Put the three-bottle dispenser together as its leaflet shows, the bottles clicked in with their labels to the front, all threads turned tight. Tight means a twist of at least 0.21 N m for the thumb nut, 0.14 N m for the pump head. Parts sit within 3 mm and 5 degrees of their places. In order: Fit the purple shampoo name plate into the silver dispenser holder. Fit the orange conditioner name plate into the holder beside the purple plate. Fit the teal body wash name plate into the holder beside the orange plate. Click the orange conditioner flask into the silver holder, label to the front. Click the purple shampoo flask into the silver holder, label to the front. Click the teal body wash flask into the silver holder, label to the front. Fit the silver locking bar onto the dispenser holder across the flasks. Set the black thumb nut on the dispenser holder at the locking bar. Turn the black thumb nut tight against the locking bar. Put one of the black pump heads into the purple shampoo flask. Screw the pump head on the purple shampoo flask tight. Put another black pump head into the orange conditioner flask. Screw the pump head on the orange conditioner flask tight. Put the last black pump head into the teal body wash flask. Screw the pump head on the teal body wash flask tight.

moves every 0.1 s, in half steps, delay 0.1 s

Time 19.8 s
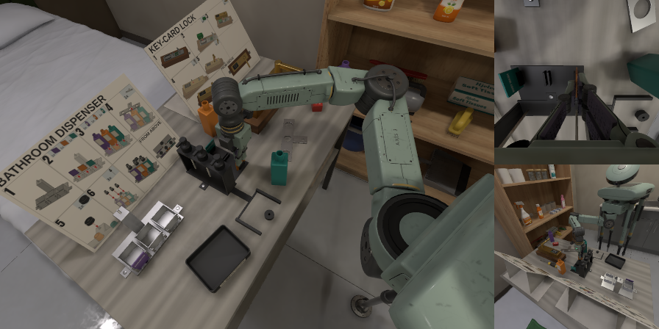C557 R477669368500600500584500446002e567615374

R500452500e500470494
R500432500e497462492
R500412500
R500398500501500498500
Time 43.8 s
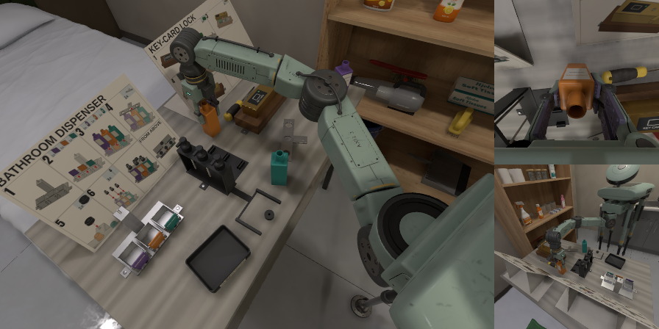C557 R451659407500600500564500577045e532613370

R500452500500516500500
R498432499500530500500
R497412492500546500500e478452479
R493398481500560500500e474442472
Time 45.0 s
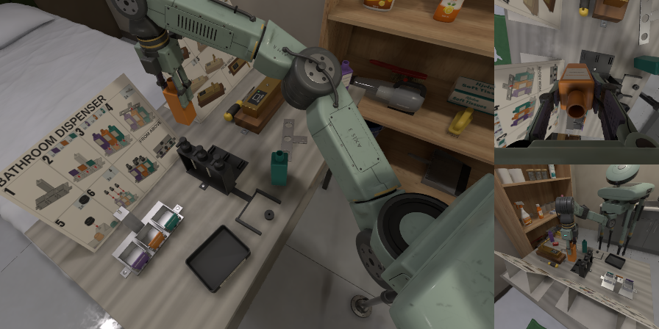C557 R441615381500600500588500453045e521589357

R471474417500584500500e484476476
R469480416499582502500e482478474
R468484412499586502500e481478470
R467486409500586500500e475478468
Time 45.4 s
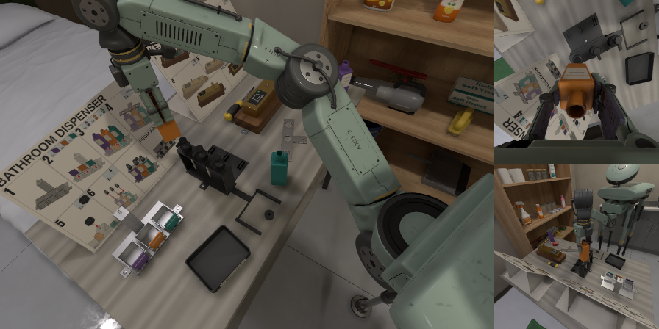C557 R435610362500600500543500410045e518584351

R466488405500582500500e471486470
R464494401500580500500e465496470
R464502398499576502500e462500470
R463510395499570502500e462506470
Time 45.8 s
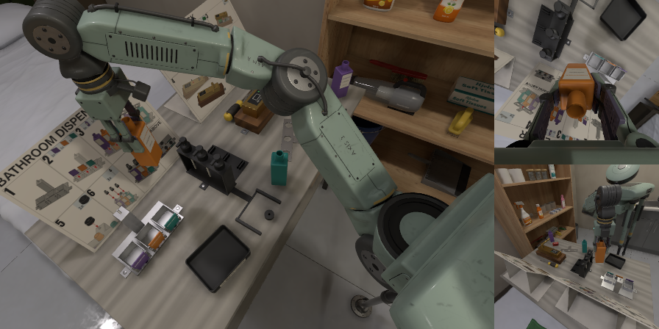C557 R427608340501600501482501402045e511581344

R464522398500556500500e457520476
R464538404500540500500
R469562419499522502500
R476582432
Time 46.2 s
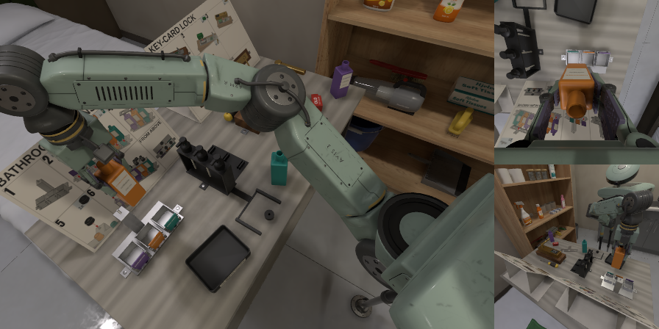C557 R419615318500600501447501415045e502584338

R487596457e487536515
R493602478e495536522
R497594492e499536526
R498578499e499532523
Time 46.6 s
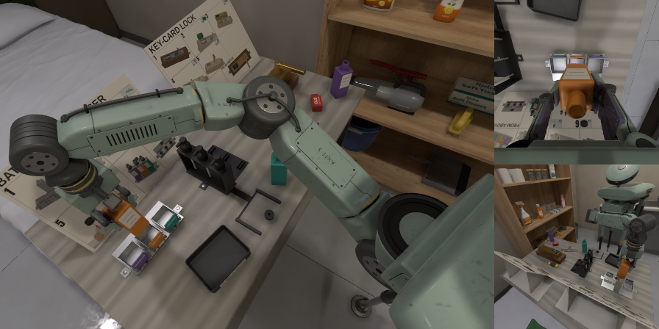C557 R416636310500600501446501416045e498591341

R502552501e500522516
R502532501e501514508
R500514500
R500504500
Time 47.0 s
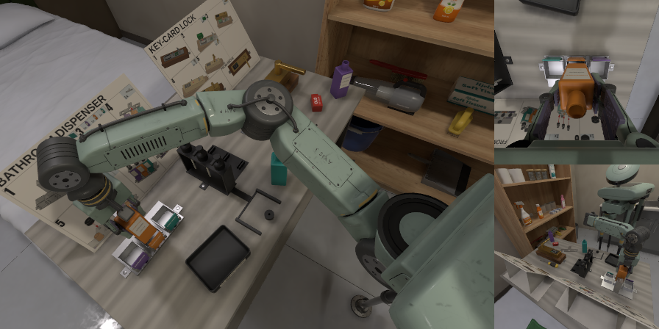C557 R416647310500600500446500416045e499597344

hold
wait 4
R500506500
R502514501500502497500
R500522503
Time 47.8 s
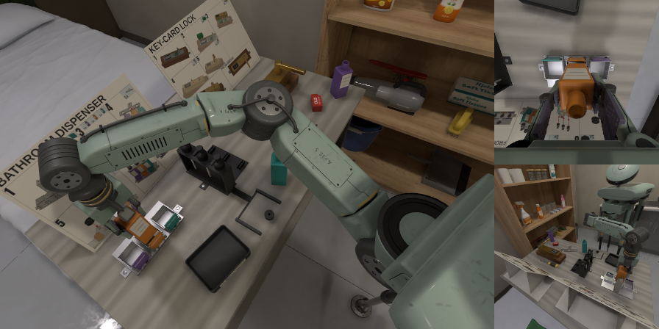C557 R416647310500600500446500416045e499597345

R500524500500500500500
R500528500
R500530500
R500532500
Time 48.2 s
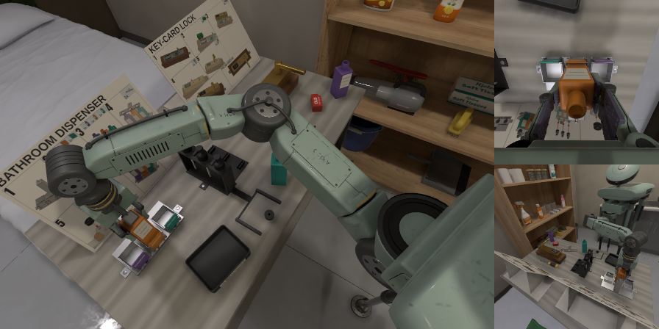C557 R416652310501600500446500416045e498600346

R500532500e500508506
R500530500
R500532500
R499540502
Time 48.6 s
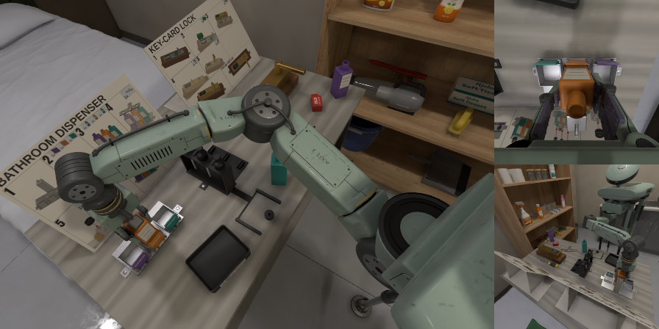C557 R416657310500600500446500416045e498601347

R499546502
R500546500
hold
hold
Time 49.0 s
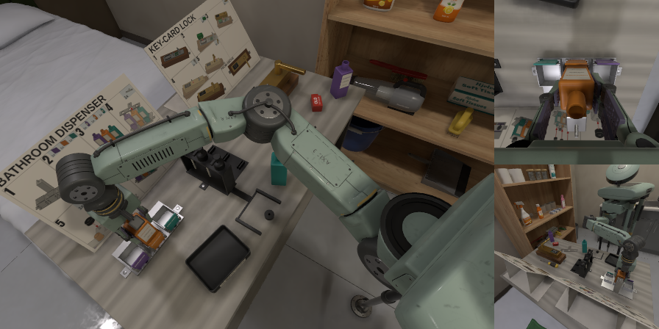C557 R416657310499600501446500416045e498602347

R499540502
R499532502
R500520500
R500508500
R500500500
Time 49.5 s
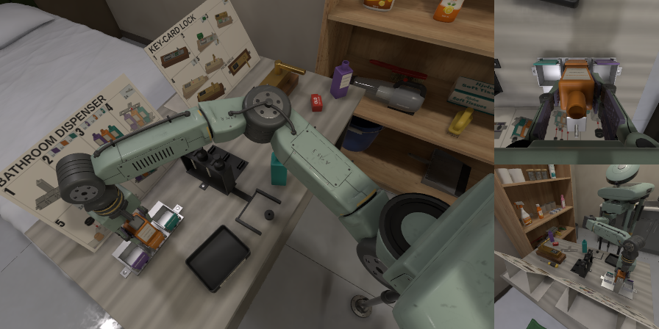C557 R416657310499600501446500416045e498602347

R500494500
hold
R500492500
Re498492493
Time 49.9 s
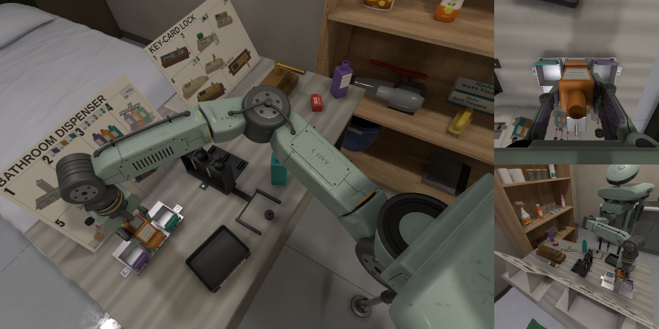C557 R416657310499600500446500416045e498602347

hold
hold
R500492500500500497513
hold
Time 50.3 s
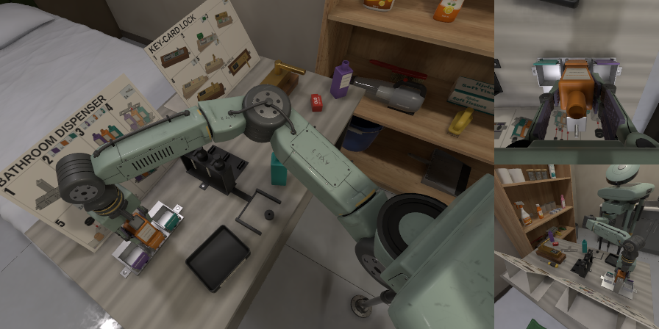C557 R416657310500600500446500416045e499601347

R500494500
hold
R500504500498500499500
hold
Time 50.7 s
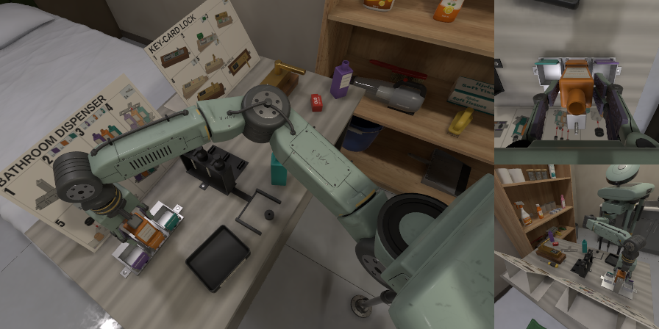C557 R416657310501600500446501416058e498601346

hold
hold
R500488500
R500474500
R500452500
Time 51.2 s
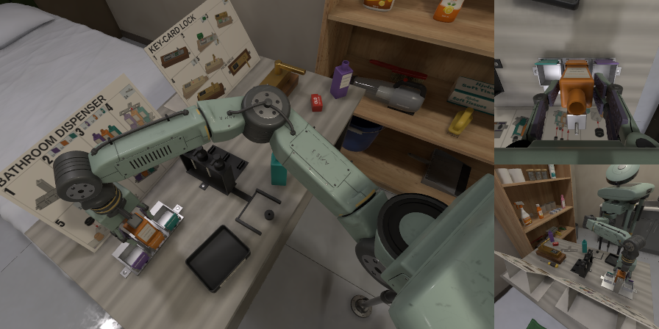C557 R416656310501600500446500416058e498601346

R503434503e503468487
R511426509500498500500e512462492
R523430519e526466504
R548452546500494500500e549476529
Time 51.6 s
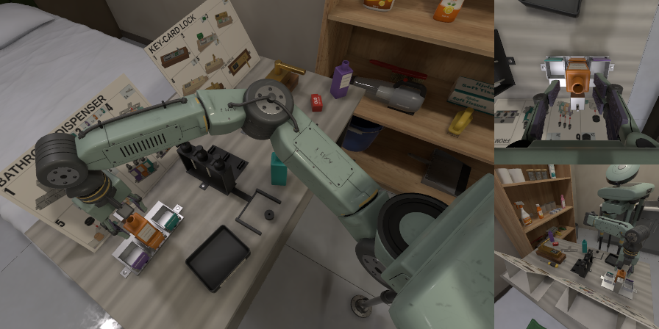C557 R417643311500600500446500416058e499595344

R572474567500490500500e574486552
R584488577500490500500e586494560
R587490577501490498516e589496555
R587494577500488497500e590500548
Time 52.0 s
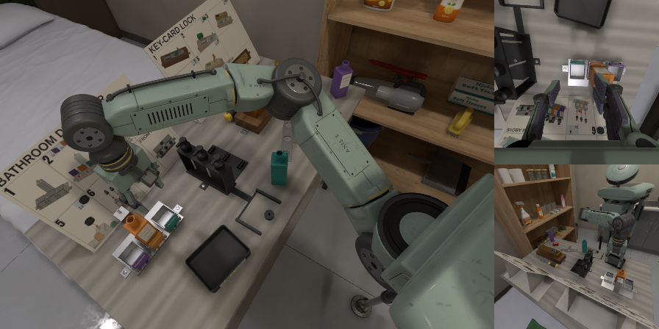C557 R431635324500600500451500413058e514591354

R587494580500486497500e594506544
R586496578498484499500e591510538
R585496576498484499500e589512531
R587496580501484498500e592516528
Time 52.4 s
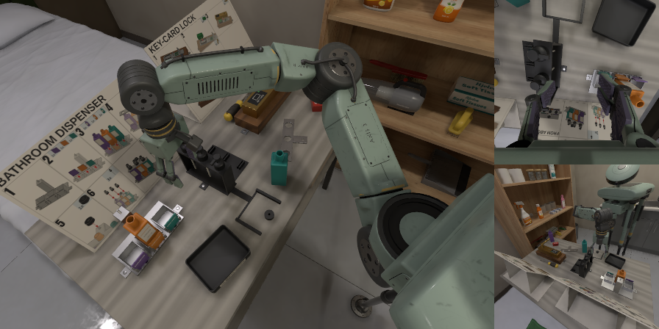C557 R450633340500600500460500408074e535592364

R586496578501484498500e587518522
R586498578500482497500e586520516
R587498577498482499500e585522512
R584496577500482500500e581522506
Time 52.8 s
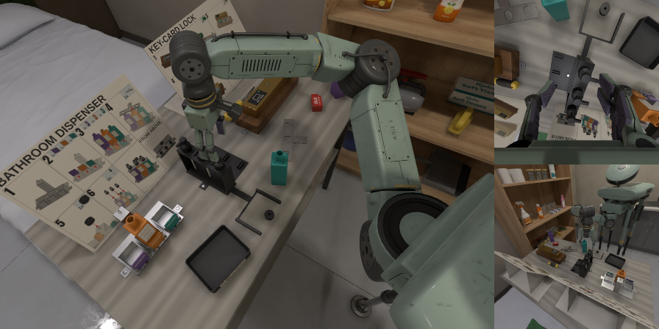C557 R469632357500600500473500404074e555596369

R586498578501482498500e577522502
R586498578501482498500e580502489
R586498578501482498500e578492482
R587496577501482498500e568504485
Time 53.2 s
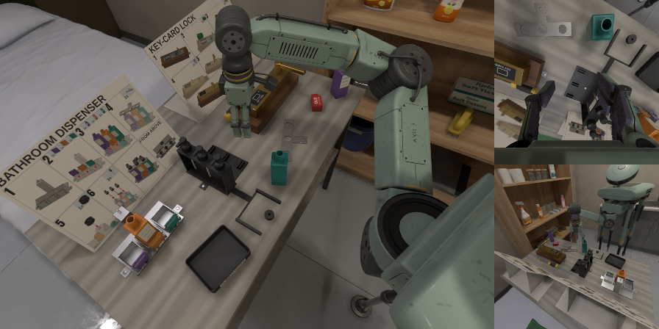C557 R488632375500600500486500401074e573600369

R586498578498482499500e564500481
R584500577498482499500e560490475
R586498578501482498500e551500480
R583498576503482500500e542514488
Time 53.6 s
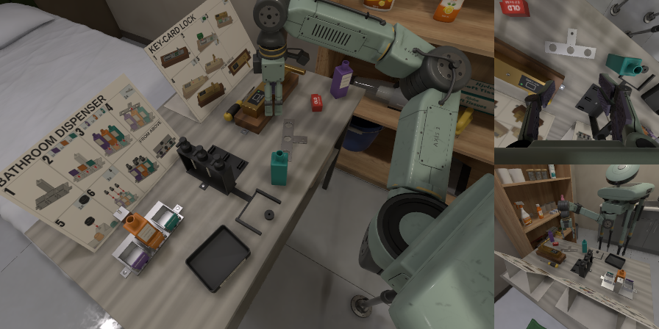C557 R507631392500600499500499400074e588599364

R584502577501482498500e538502483
R584502577501482498500e533490480
R586500578500484500500e526496485
R586502578500484500500e521508491
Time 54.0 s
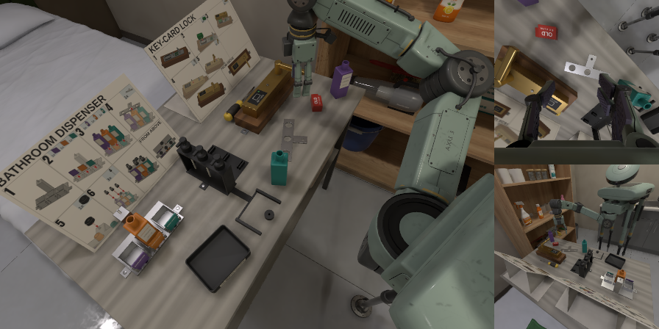C557 R526631408500600500514500401074e596600361

R586504578501484498500e513514498
R584506577503486500500e506512502
R586508578501488498500e497508503
R586512578501488498500e489508509
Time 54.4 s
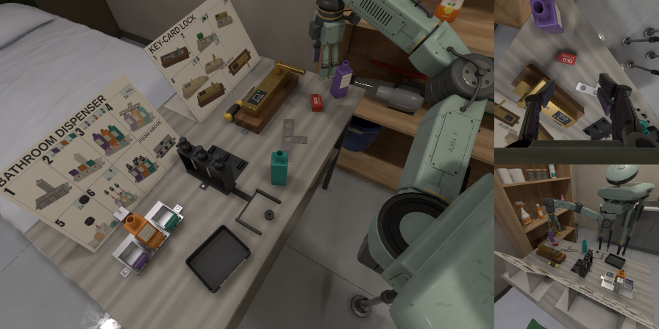C557 R545632425500600499525500403074e599602360

R578514575501488498500e481510513
R567520563503490500500e483510514
R555524552503494500500e484512513
R534522534501496498500e487512510
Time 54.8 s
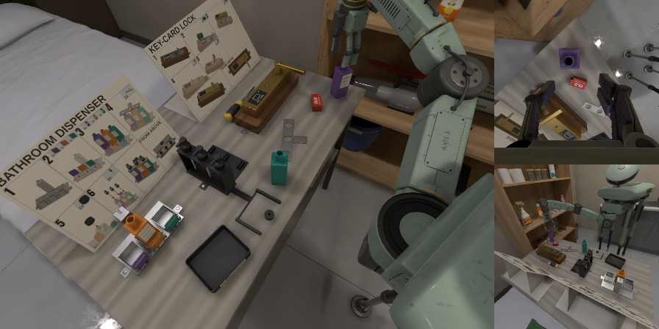C557 R563635441499600499533499406074e596604363

R516520519e495508503
R503512508
R500504503
hold
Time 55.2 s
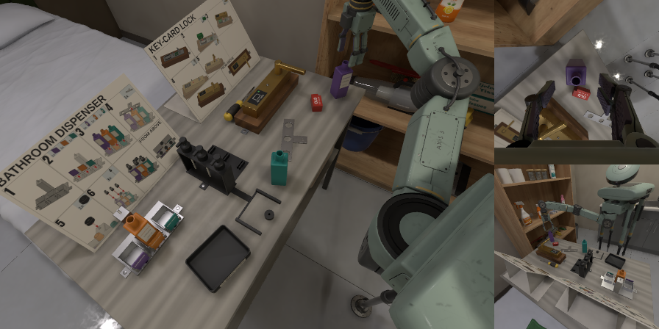C557 R568639446500600499535499406074e594606364

hold
hold
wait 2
R500508500500500500488
R500518500
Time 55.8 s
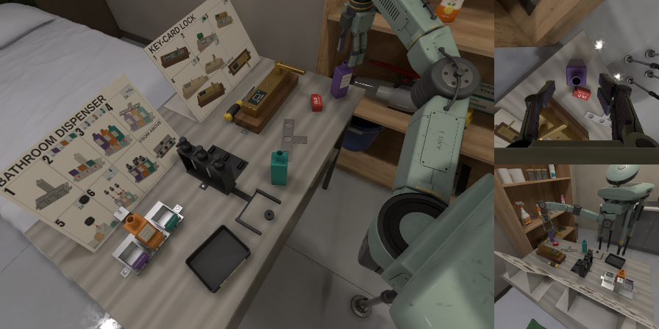C557 R568639446500600500535500406074e594606364

R500534500
R497546500
R499556502
R500556500
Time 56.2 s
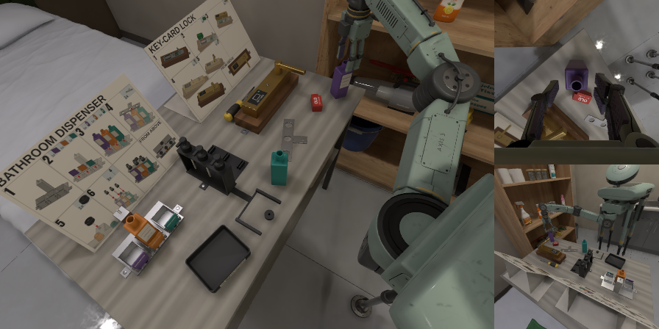C557 R568646446500600500535500406062e596610364

R498550499
R500536500e510512498
R500526500
R500518500
